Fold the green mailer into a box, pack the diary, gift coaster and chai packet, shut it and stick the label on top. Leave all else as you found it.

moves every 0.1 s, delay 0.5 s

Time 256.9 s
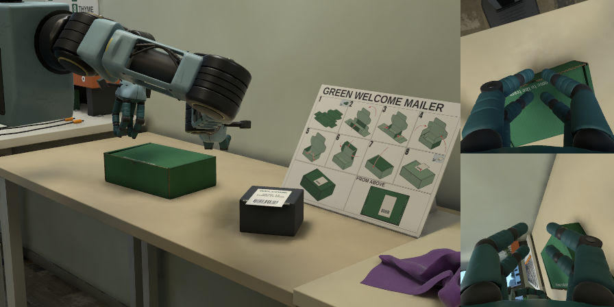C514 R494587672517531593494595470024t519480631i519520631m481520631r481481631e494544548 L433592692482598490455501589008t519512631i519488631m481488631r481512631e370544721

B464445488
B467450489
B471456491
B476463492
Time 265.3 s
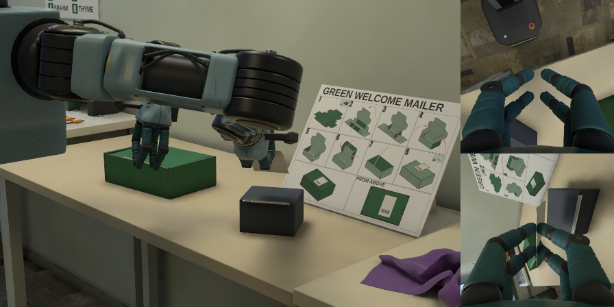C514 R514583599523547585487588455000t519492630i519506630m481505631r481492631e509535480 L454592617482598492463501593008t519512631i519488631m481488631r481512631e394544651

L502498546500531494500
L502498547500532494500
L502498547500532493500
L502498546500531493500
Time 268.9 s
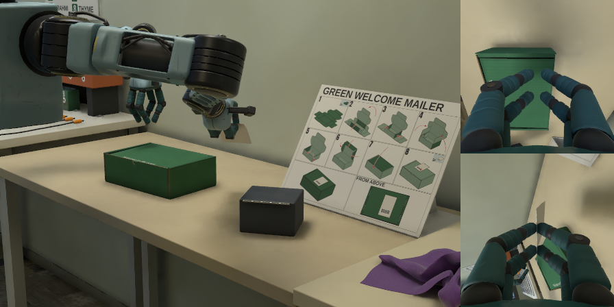C514 R497583668523547585488588455000t519493630i519507630m481506631r481492631e492535549 L441590734500600500568500573008t519512631i519488631m481488631r481512631e365539725

R462500526499510500500 L498499502
R447500537499515500500 L498499503500499499500
R443499540499516500500
R442499539500517501500
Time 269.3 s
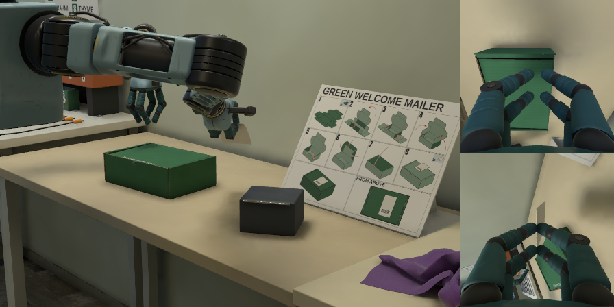C514 R497583669523547585488588455000t519493630i519507630m481506631r481492631e492535549 L441591734500600500568500574008t519512631i519488631m481488631r481512631e365539725

R442498539500516501500
R442499538500516501500
R442499538499516500500e464517587
R442499538499516500500
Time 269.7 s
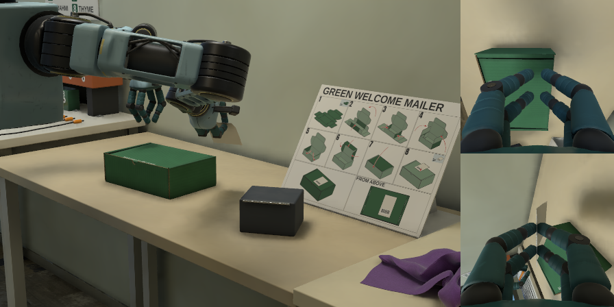C514 R488583676530548582484588455000t519493630i519507630m481506631r481492631e494539560 L441591735500600500568500574008t519512631i519488631m481488631r481512631e365539725

R445499536499515500500
R460498525499511500500
hold
hold
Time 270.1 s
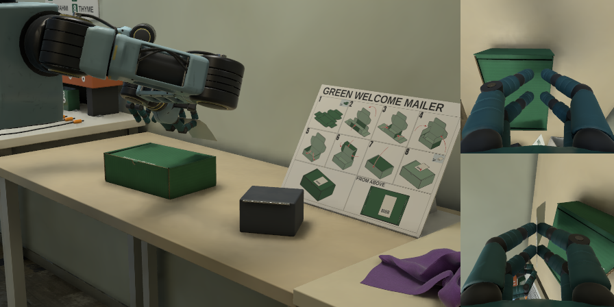C514 R470583689545549575474587459000t519493630i519507630m481506631r481492631e491547588 L441591735500600500567500574008t519512631i519488631m481488631r481512631e365539725

hold
hold
hold
hold
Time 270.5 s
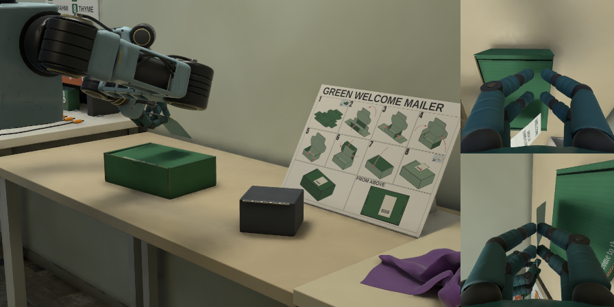C514 R452583702557550565467587463000t519493630i519507630m481506631r481493631e475552613 L441591735500600500567500574008t519512631i519488631m481488631r481512631e365539725

hold
L499499498
hold
hold
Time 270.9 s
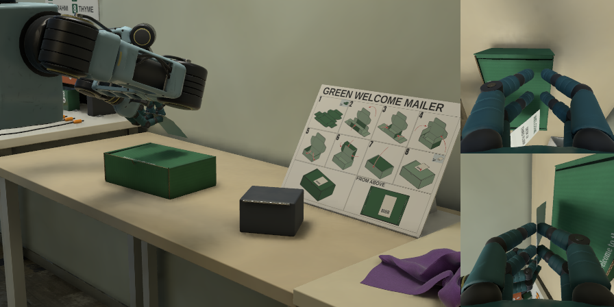C514 R450583703558550564466587463000t519493630i519507630m481506631r481493631e474552615 L441591735500600500567500574008t519512631i519488631m481488631r481512631e365539725

hold
R502508502500500501500 L500499498
R504516504499500501500
R506523506498501502500
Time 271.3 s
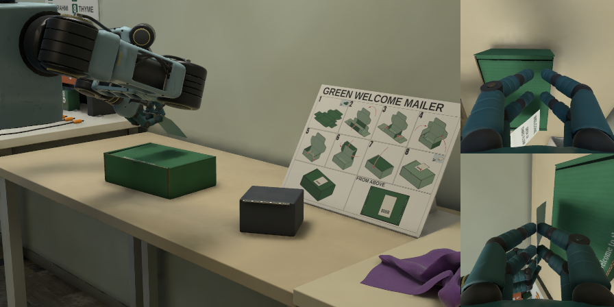C514 R450583703558550564466587463000t519493630i519507630m481506631r481492631e474552615 L441591735501600500567500574008t519512631i519488631m481488631r481512631e365539725

R505523506498500502500
R502522502498500503500
R498520498498500503500 L502500497
R496518494497500503500 L513503486
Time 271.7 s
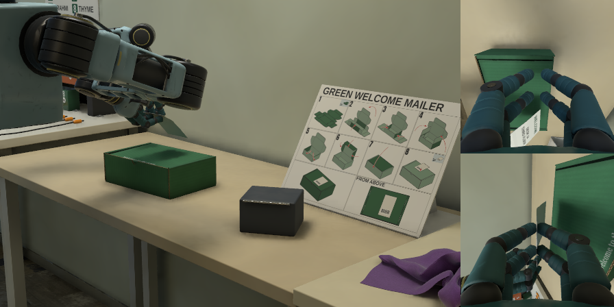C514 R451584703558550564466586463000t519493630i519507630m481506631r481493631e473553615 L441591735500600500567500574008t519512631i519488631m481488631r481512631e364539725

R495517493 L527507474
R495517492498500502500 L538510464500501501500
R496517492 L542512461
R495517492498500502500 L540515462
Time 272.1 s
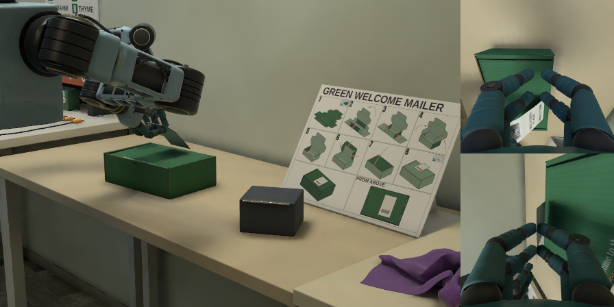C514 R452592705557553562464585461000t519493630i519507630m481506631r481493631e472555615 L441591735500600500567500574008t519512631i519488631m481488631r481512631e364539725

R494516492 L535519465501500500500
R494510494 L523523474
L512525483
L504523492
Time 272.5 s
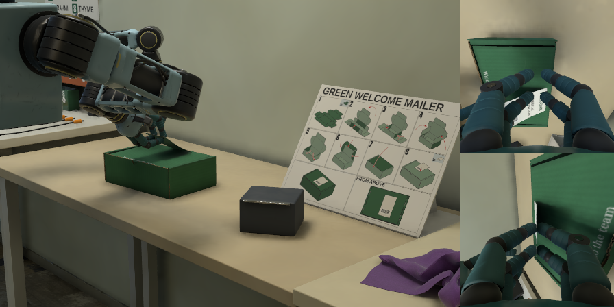C514 R451598704556556561462583459000t519493630i519507630m481506631r481493631e471557614 L448593729500600500567500574008t519512631i519488631m481487631r481512631e372540723

L500519496
L498516497
L498514498e500502499
Le500501499
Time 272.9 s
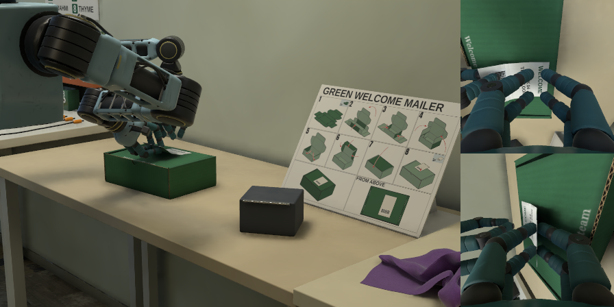C514 R449604701555558560460581457000t519493630i519507630m481506631r481493631e470560614 L460599717499600500568501574008t519512631i519488631m481487631r481512631e384543717

L499507499
hold
Li500499500r500501501
hold
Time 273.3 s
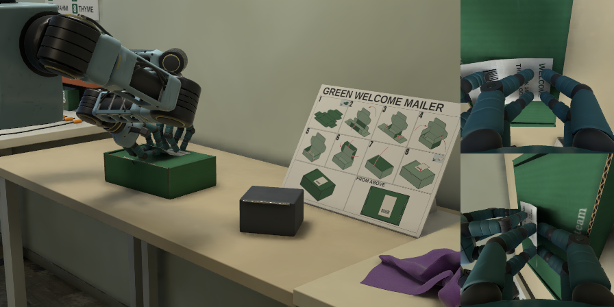C514 R448604701555558560460581457000t519493630i519507630m481506631r481493631e470560614 L462606715499600500568501574008t519512631i519488631m481487631r481512631e385546715

hold
Rt500501500i500499500m500497499r500502499 Lt499501501
Rt500499500i500500501m500501500r500501500
Rt500498500i500502500m500502500r500498500 Lr500502502
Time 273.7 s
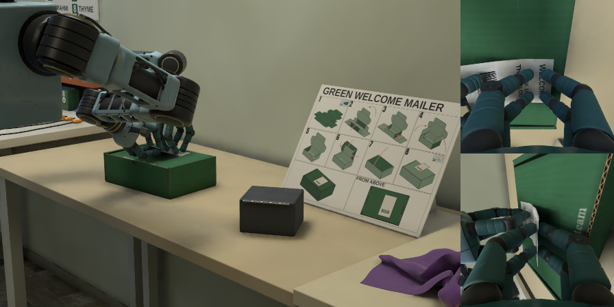C514 R448604701555558560460581457000t519492630i519507630m481506631r481493631e470560614 L461607715500600501568500574008t519512631i519488631m481487631r481512630e385546715

Rt500496500i500504500m500504500r500495500 Lt499502501m500501501
Rt500494500i500507500m500508500r500493500
Rm500509500 Lr500503502
Rm500508499 Lt500502501
